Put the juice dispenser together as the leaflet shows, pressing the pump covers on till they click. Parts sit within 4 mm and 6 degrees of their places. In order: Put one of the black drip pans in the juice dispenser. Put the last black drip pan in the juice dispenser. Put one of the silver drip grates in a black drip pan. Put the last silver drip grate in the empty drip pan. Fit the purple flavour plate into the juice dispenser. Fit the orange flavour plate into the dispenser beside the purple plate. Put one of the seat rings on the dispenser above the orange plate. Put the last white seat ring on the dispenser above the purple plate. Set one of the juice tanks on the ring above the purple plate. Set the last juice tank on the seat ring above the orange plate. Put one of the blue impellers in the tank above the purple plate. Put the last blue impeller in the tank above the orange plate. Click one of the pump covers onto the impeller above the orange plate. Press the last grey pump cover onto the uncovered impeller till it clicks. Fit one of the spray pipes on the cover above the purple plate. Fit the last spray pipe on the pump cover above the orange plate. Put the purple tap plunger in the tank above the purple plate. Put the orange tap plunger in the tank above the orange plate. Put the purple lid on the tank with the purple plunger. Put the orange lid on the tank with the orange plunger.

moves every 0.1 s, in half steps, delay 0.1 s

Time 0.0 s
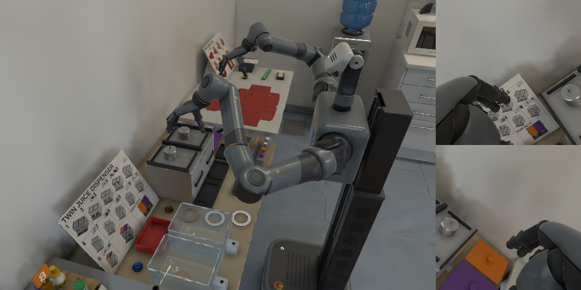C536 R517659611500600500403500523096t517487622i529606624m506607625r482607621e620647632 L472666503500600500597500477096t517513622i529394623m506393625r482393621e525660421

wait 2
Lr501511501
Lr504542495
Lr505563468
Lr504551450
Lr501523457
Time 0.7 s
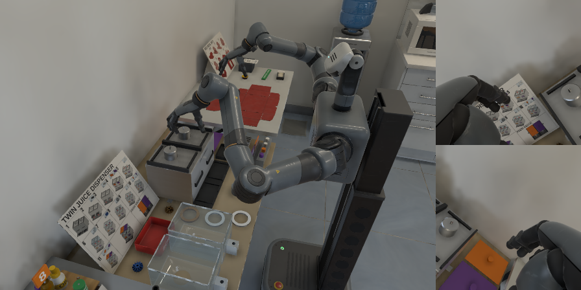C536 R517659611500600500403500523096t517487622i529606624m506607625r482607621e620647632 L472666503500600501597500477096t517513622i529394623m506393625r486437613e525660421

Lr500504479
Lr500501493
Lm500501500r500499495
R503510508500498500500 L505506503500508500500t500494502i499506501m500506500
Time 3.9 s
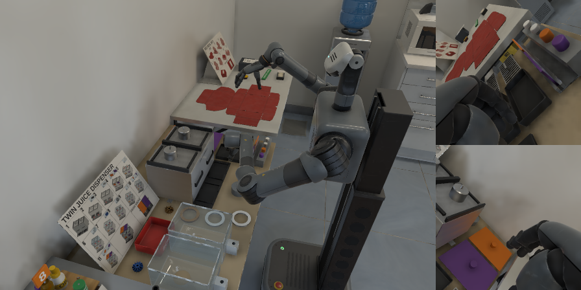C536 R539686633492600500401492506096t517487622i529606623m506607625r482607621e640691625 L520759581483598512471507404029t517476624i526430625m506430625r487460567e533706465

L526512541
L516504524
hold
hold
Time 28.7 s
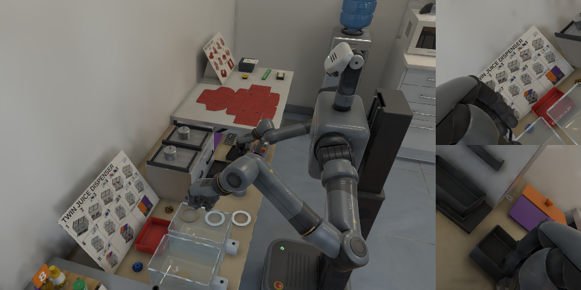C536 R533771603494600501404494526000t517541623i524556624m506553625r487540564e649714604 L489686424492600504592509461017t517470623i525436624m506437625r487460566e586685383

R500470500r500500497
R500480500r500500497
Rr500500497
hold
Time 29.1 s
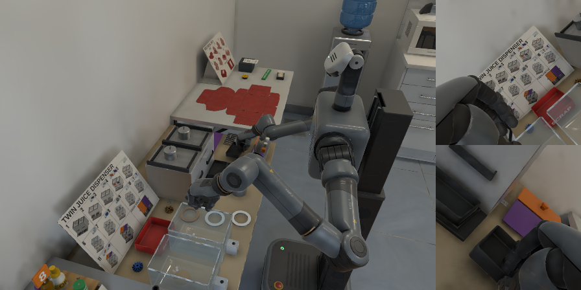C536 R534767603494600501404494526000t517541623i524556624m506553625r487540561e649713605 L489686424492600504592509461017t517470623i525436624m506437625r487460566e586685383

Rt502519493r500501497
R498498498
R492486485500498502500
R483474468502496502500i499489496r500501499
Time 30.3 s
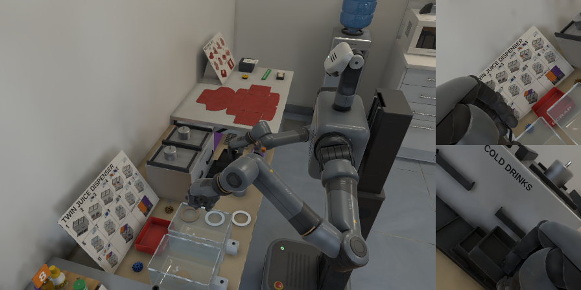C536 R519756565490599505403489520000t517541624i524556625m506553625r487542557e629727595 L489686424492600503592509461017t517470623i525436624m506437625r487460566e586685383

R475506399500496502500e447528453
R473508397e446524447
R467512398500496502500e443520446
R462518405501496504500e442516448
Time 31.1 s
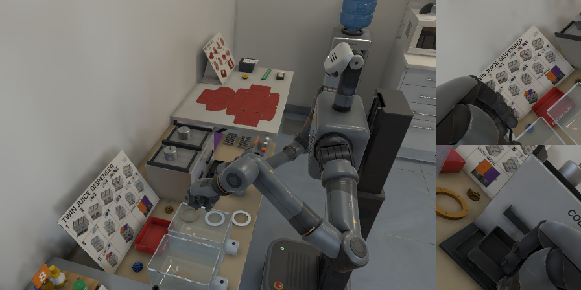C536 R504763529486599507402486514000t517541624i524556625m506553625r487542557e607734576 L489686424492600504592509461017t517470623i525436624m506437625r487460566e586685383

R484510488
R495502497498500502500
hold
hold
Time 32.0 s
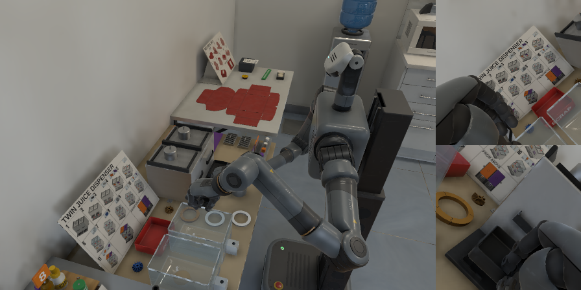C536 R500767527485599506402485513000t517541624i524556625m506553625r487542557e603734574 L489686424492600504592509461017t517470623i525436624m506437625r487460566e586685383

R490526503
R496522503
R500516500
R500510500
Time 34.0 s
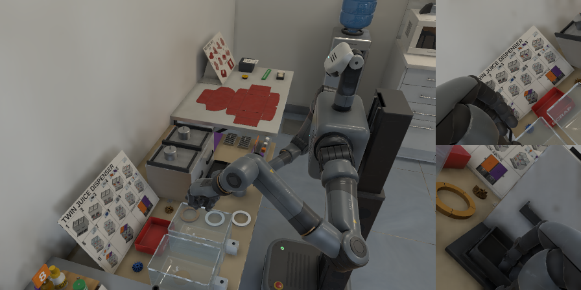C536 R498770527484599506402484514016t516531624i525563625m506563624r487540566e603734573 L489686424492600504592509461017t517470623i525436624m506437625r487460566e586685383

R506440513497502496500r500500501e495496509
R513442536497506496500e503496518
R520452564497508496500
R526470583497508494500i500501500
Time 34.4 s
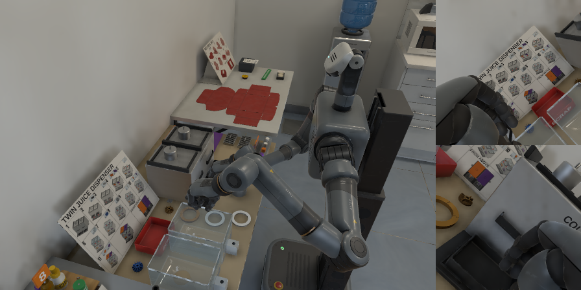C536 R501758535487599505403486518025t516526624i525567625m506568625r487540567e605733577 L489686424492600504592509461017t517470623i525436624m506437625r487460566e586685383

R528484593497508494500
R529498597497506496500
R531506599499504496500e552486551
R531510599500504498500e552482551
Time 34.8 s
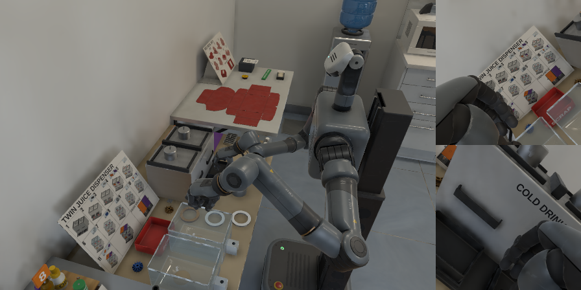C536 R507756554490599503403490522026t516526624i525568625m506568625r487540567e613733584 L489686424492600504592509461017t517470623i525436624m506437625r487460566e586685383

R531512599500504498500
R531514597500502498500
R531514597500502498500
R533514596
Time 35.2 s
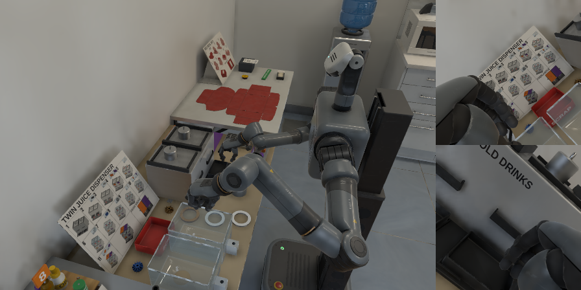C536 R514759575492600503403491524026t516526624i525568625m506568625r487540567e625728594 L489686424492600504592509461017t517470623i525436624m506437625r487460566e586685383

R535512598500502500500
R537508598
R538506595500502498500e548460535
R540506595500502498500e546456536
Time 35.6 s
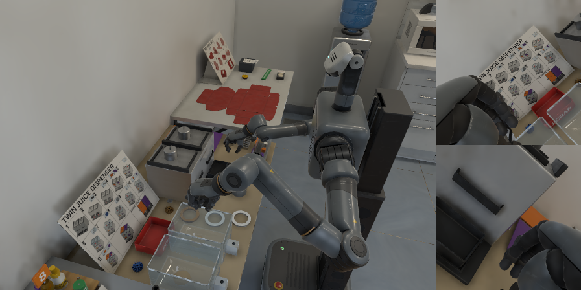C536 R521761597492600502404492525026t516526624i525568625m506568625r487540567e636721602 L489686424492600504592509461017t517470623i525436624m506437625r487460566e586685383

R542504595
R544502593500502500500
R544498593
R541498587500502498500
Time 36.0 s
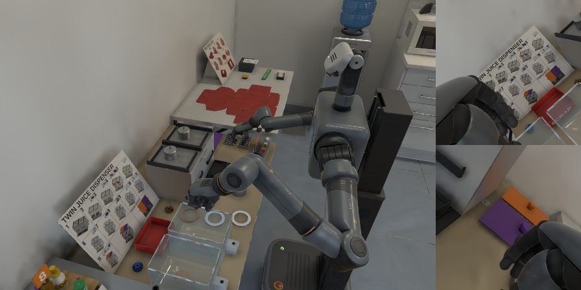C536 R531762618493600502404492527026t516526624i525568625m506568625r487540567e647712609 L489686424492600504592509461017t517470623i525436624m506437625r487460566e586685383

R538498579
R531498562
R523498543500502500500
R514498524
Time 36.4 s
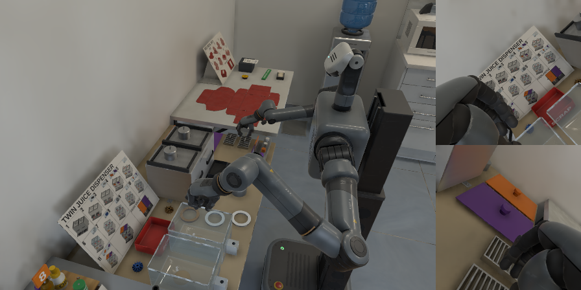C536 R539762634493600501404493527026t516526624i525568625m506568625r487540567e653702613 L489686424492600504592509461017t517470623i525436624m506437625r487460566e586685383

R505500509
R500500502
hold
hold
R500510498
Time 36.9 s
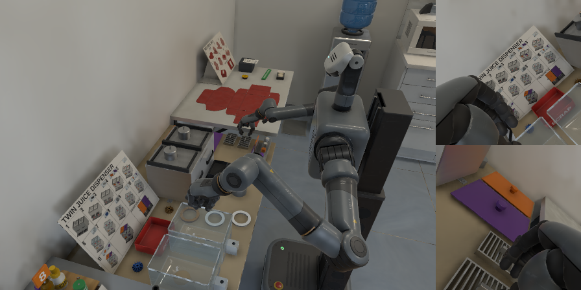C536 R540761636493600502404493528026t516526624i525568625m506568625r487540567e654701613 L489686424492600504592509461017t517470623i525436624m506437625r487460566e586685383

R500522498500500498500t500502500i500498500m500499500
R500532498t500506500i499494500m500495500
R500536498
R500532500t500505500i499494500m500495500
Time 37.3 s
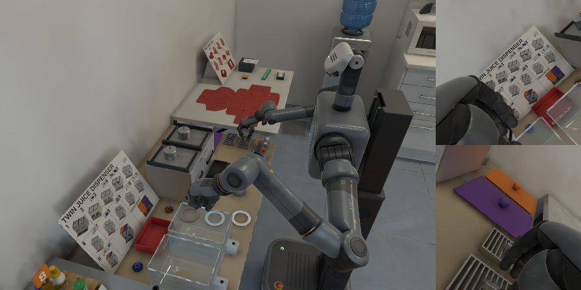C536 R540766635494600501404494528022t516528624i525566625m506566625r487540567e653703613 L489686424492600504592509461017t517470623i525436624m506437625r487460566e586685383

R502528500t500505500i499494500m500495500
R500516500t500505500i499494500m500495500
R500506498t500505500i499494500m500495500
Rt500505500i499493500m500495500
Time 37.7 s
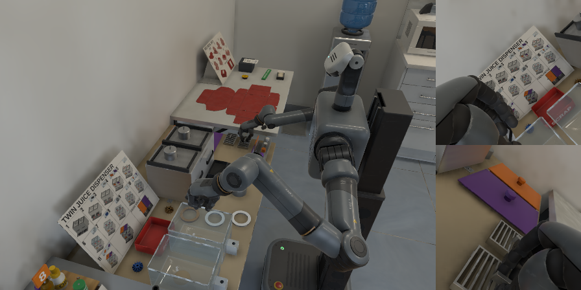C536 R540772635494600501404494528008t516534624i524558625m506560625r487540567e652705611 L489686424492600504592509461017t517470623i525436624m506437625r487460566e586685383

Rt500505500i500498500m500495500
Rt501502499i500496498m500499499
Rt501508497i499494497m500497498r500500499
Rt502514495i499491497m500495497r500500497
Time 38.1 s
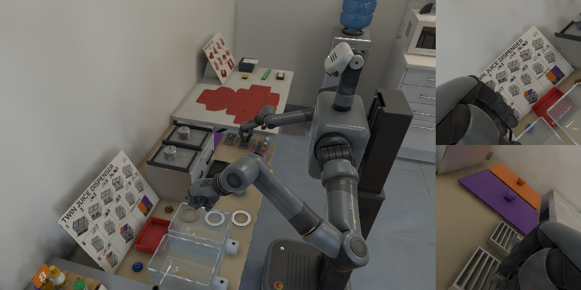C536 R540771635494600501404494528003t516536624i524556626m506556625r487540567e652706611 L489686424492600504592509461017t517470623i525436624m506437625r487460566e586685383

Rt502517494i499490497m500493497
R500496502r500500497
R500482502i499490496r500500497
R500468500r500500497
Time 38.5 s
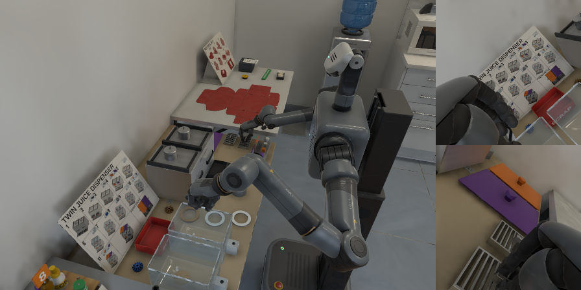C536 R540771635494600501404494528001t516538624i524555625m506556624r487540564e652705611 L489686424492600504592509461017t517470623i525436624m506437625r487460566e586685383

R500464500r500500497
R498468500
Rr500501497
R500496500
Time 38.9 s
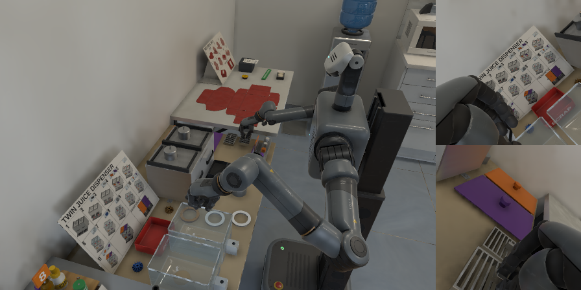C536 R540765635494600501404494528001t516538624i524554625m506556624r487540560e653702613 L489686424492600504592509461017t517470623i525436624m506437625r487460566e586685383

hold
Rr500501499
R497496496
R491490481
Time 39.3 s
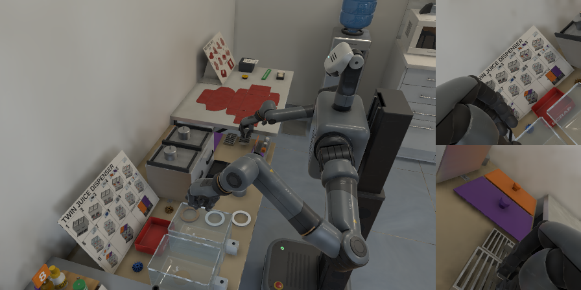C536 R540764635494600501404494528001t516538624i524554625m506556624r487542557e653702613 L489686424492600504592509461017t517470623i525436624m506437625r487460566e586685383

R482486460r500501499
R471480440500500502500
R463478425
R459480417501500504500
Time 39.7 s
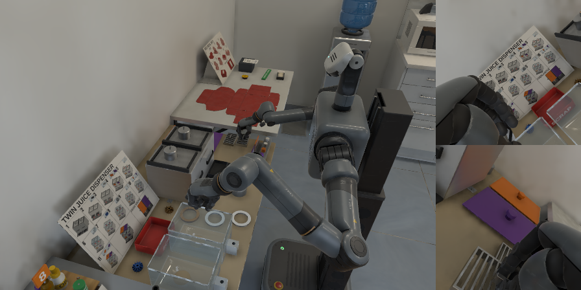C536 R535761625494600501404493528001t516538624i524554625m506556624r486543556e651706611 L489686424492600504592509461017t517470623i525436624m506437625r487460566e586685383

R458484409501500506500
R462488407501500506500
R462490405501500506500
R464492406501500506500
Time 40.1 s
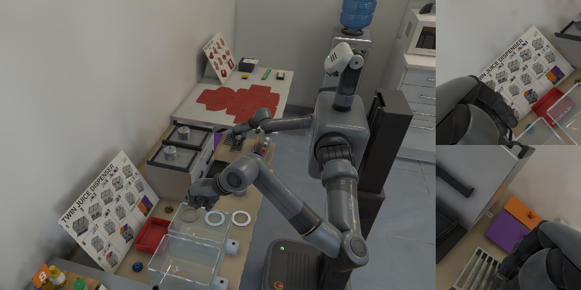C536 R525757602489599503405489528001t516538624i524554625m506556624r486543556e643718604 L489686424492600503592509461017t517470623i525436624m506437625r487460566e586685383

R466492404501500506500e461538469
R466492404501500506500e457536468
R466492404501500506500e454536460
R466494404501500506500e453532456
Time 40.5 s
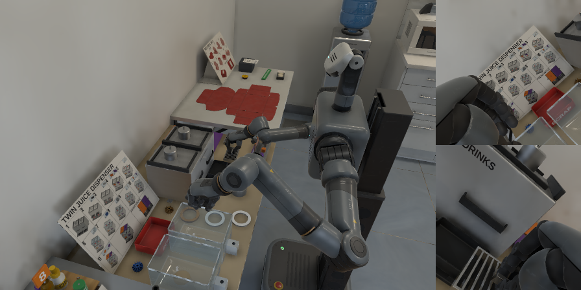C536 R517755581485599504405484528001t516538624i524554625m506556624r486543556e633726596 L489686424492600503592509461017t517470623i525436624m506437625r487460566e586685383

R468496404501500506500e451530457
R467494404501500506500e451528455
R466494404501500506500e450524451
R466496404501500508500e450518449
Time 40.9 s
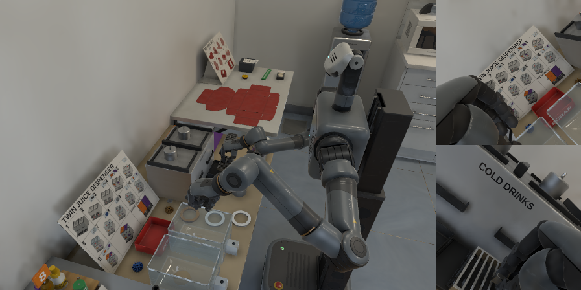C536 R509754560480598505406480528001t516538624i524554625m506556624r486543556e622732586 L489686424492600504592509461017t517470623i525436624m506437625r487460566e586685383

R464498404501500510500e452516449
R462500407502500512500e452512450
R458506411502500514500e452508452
R454514424502500516500e449500471
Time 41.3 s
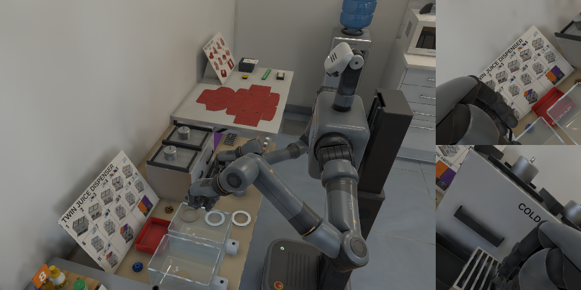C536 R500754539472596507409471528001t516538624i524554625m506556624r486543556e611735574 L489686424492600504592509461017t517470623i525436624m506437625r487460566e586685383

R457518442502500516500e445492494
R464518461502500512500e454490501
R475514479501500508500e466492503
R487506492e482496505
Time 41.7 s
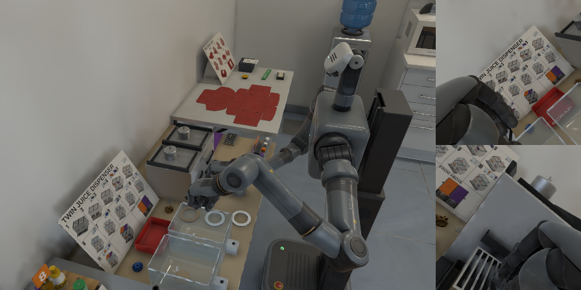C536 R492758530464593509411463528001t516537624i524554625m506556624r486543556e603734573 L489686424492600504592509461017t517470623i525436624m506437625r487460566e586685383

R498502498500500502500e494498503
hold
hold
hold
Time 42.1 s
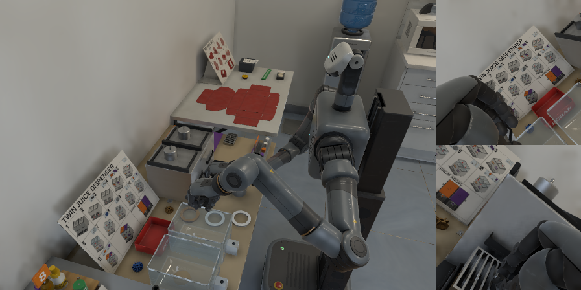C536 R491758529463592510412462528001t516537624i524554625m506556624r486543556e601733574 L489686424492600504592509461017t517470623i525436624m506437625r487460566e586685383

R500506502499500494500e492498503
R498514502499502490500e485496506
R498516500499502492500t504517494e485494508
R500516500e489494510
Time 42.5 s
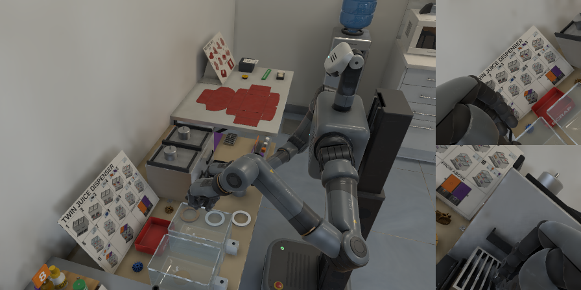C536 R491761529467594509411466529001t516538624i524554625m506556624r486543556e599733575 L489686424492600504592509461017t517470623i525436624m506437625r487460566e586685383

R502520502e497498509
R500522502
R498522500
R496520501
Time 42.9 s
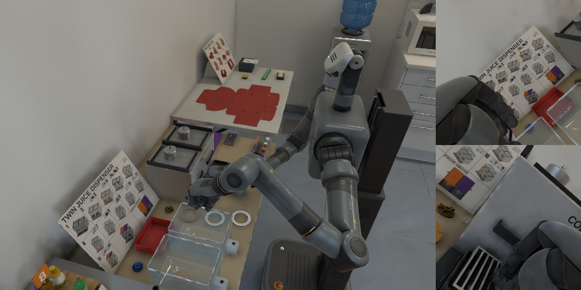C536 R491765530468594509410466529001t517538624i524555625m506555624r486543556e598732576 L489686424492600504592509461017t517470623i525436624m506437625r487460566e586685383

R494518503
R492514503
hold
R496510503t503514495i499488496m500491496
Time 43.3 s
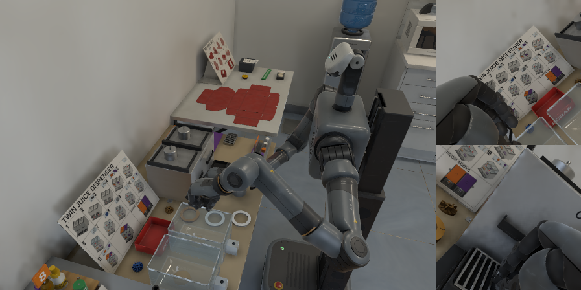C536 R490767530468594509410466529001t517539623i524556626m506557625r486543556e597732576 L489685424492600504592509461017t517470623i525436624m506437625r487460566e586685383

hold
hold
Rt502510496i499491496m500493496
R500506502t501504499i500497499m500498499
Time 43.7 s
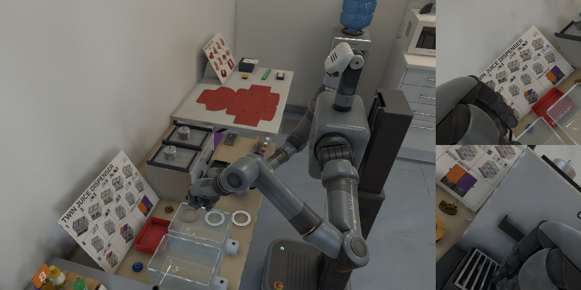C536 R490768530468594509410467529001t517539623i524556626m506557625r486543556e597732576 L489686424492600504592509461017t517470623i525436624m506437625r487460566e586685383

Rt500499500i500501500m500501500
Rt500498500i500501500m500501500
Rt500497500i500501499m500501499
Rt500496500i500501499m500501499
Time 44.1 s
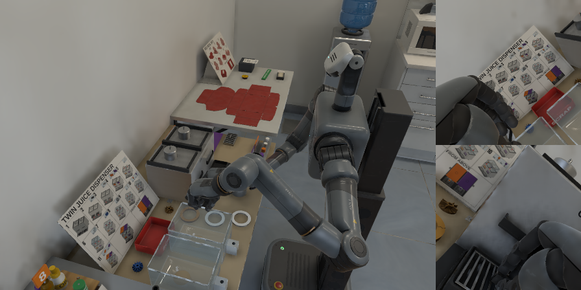C536 R490768530468594509410467529004t517539623i525559626m506559626r486543556e597732576 L489686424492600504592509461017t517470623i525436624m506437625r487460566e586685383

Rt500493500i501505499m500504499r500499502
Rt500491501i501505499r500499505
R500498500t500491502i500503500m500501500r500498506
R500486500t500491502i500499500r500498506
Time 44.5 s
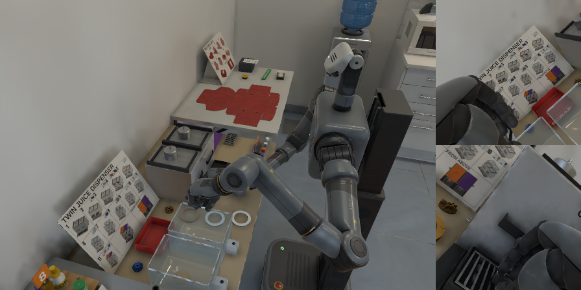C536 R490768530468594509410466529012t517534622i525564625m506563625r487541561e597732576 L489686424492600504592509461017t517470623i525436624m506437625r487460566e586685383

R500470500t500487502i500502500m500503500r500499505
R504460499i500505500m500506500
R510458501t500498500r500500502
R522462509500500498500
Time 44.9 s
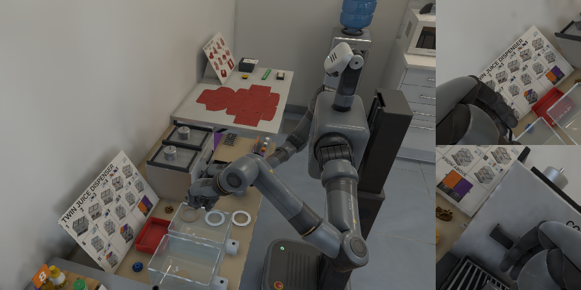C536 R491760530468594509410466529028t517523624i525567625m506567625r487540566e598732576 L489686424492600504592509461017t517470623i525436624m506437625r487460566e586685383

R531466520499500496500r500500501e520500523
R542472540499500496500e534498537
R550476563499500494500e549496547
R549486584499500492500e559492556
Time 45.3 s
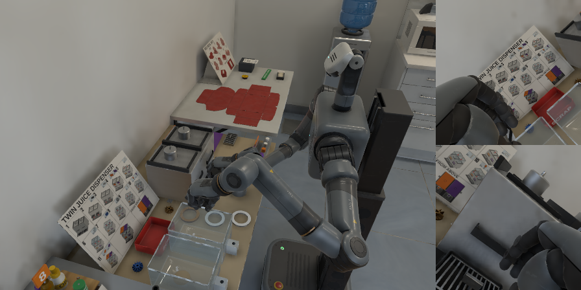C536 R500754539471595508409470529027t517525624i525568625m506568625r487540567e605732583 L489686424492600504592509461017t517470623i525436624m506437625r487460566e586685383

R542494593497498492500e557484560
R535498598497498492500e555478561
R531500601499500492500e553472557
R527502601499500492500e551468555
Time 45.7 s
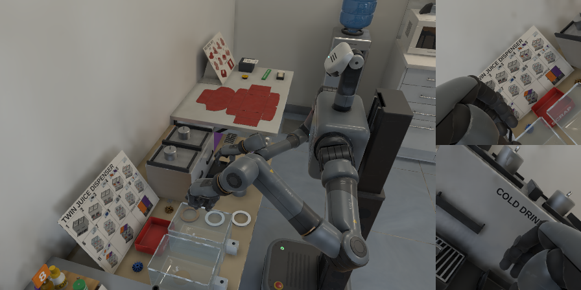C536 R507753557476597506408475529027t517525624i525568625m506568625r487540567e615729594 L489686424492600504592509461017t517470623i525436624m506437625r487460566e586685383

R525504601499500492500e546464554
R523506602499500492500e544460550
R521506602499500492500e540456549
R518506605499500492500
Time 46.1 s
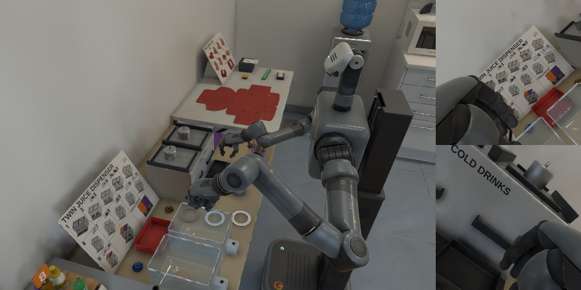C536 R514754582482598505406482529027t517525624i525568625m506568625r487540567e628718608 L489686424492600504592509461017t517470623i525436624m506437625r487460566e586685383

R516506605499500492500
R511506603497500492500
R509506604497500492500
R505508604499500492500
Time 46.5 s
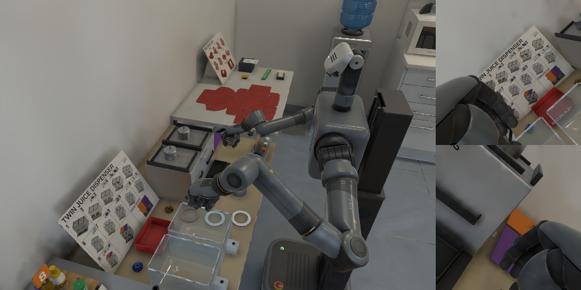C536 R516756603488599503405487529027t517525624i525568625m506568625r487540567e633710615 L489686424492600504592509461017t517470623i525436624m506437625r487460566e586685383

R503508605499500494500e501450534
R503510605499500494500
R503514603
R504514594500500498500
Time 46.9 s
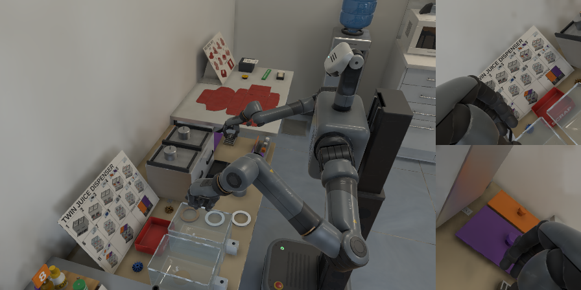C536 R517758626493600502404492528027t517525624i525568625m506568625r487540567e634700622 L489686424492600504592509461017t517470623i525436624m506437625r487460566e586685383

R508516582500500498500
R507514562
R506510542
R505504521
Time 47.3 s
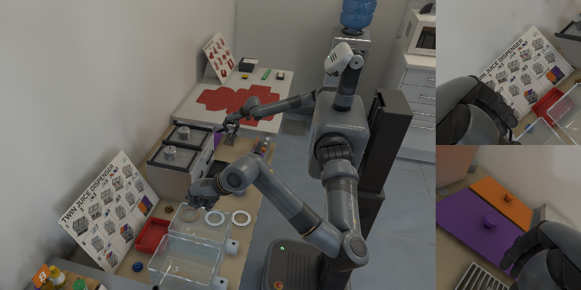C536 R519761642494600501404494529027t517525624i525568625m506568625r487540567e633694626 L489686424492600504592509461017t517470623i525436624m506437625r487460566e586685383

hold
R500500500
hold
R500502500
R500514500
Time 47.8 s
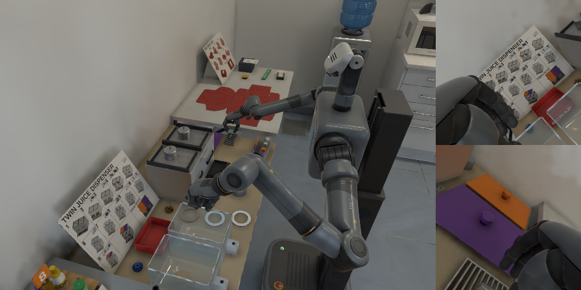C536 R519762644493600501404493529027t517525624i525568625m506568625r487540567e632694626 L489686424492600504592509461017t517470623i525436624m506437625r487460566e586685383

R500526498t500504500i500495500m500496500
R500532498t500506500i499493500m500494500
R500536498500500498500i499493500m500494500
R500532498t500505500i499493500m500494500
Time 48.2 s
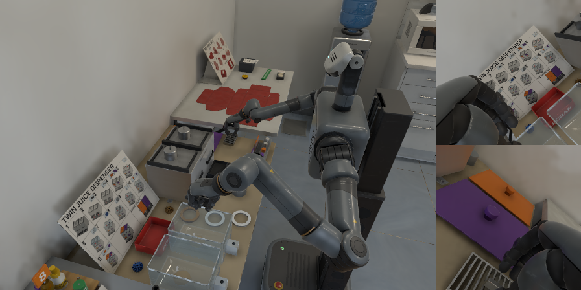C536 R519768644494600501404494529016t517530624i525562625m506563625r487540567e631698624 L489686424492600504592509461017t517470623i525436624m506437625r487460566e586685383

R500524500t500505500i499493500m500494500
R500512500t500505499i499493499m500494499
R502504500t500505499i499493499m500494499
Rt500505500i500498499m500494500
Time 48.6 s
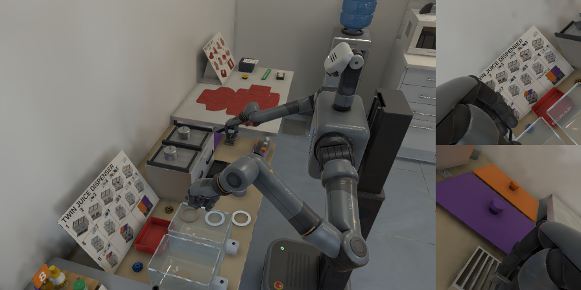C536 R519772643494600501404494529004t517535623i524555625m506556625r487540567e630700623 L489686424492600504592509461017t517470623i525436624m506437625r487460566e586685383

Rt500499500i500498499m500499500
Rt500506498i500496498m500498498r500500499
Rt501512496i499493498m500496497r500500497
R500498500t502516494i499491497m500494496
R500484500t502514495m500494497r500500497
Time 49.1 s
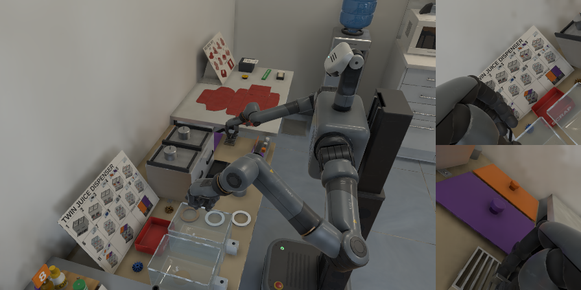C536 R519772643494600501404494529002t517536623i524554625m506555624r487540565e631699623 L489686424492600504592509461017t517470623i525436624m506437625r487460566e586685383

R498468500t502515495i499491497m500493497r500500497
R498464500r500500497
R500468500r500500497
R500482500
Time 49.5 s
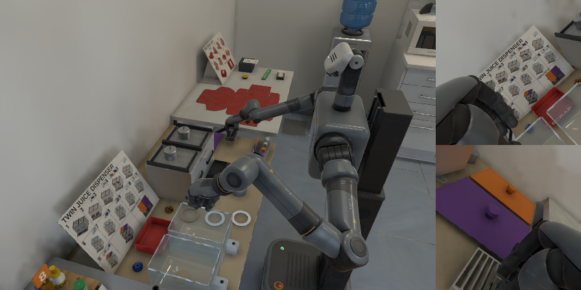C536 R519767643494600501404494529001t517536623i524554625m506554624r487540562e631697625 L489686424492600504592509461017t517470623i525436624m506437625r487460566e586685383

R500494500m500494497r500501497
hold
hold
R499490480503500504500r500501499
